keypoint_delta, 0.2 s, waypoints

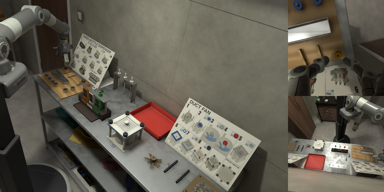R -522 909 1640, 0 100 -1, -46 1 89, 37, tips 0 -31 176, 30 125 157, 0 29 178, -30 125 157. Base. Camera 978, 7 57 82, 99 -13 0

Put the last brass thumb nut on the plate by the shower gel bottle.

R496505508501501499499500508t500500500i500500500m500500500r500500500 B500500500
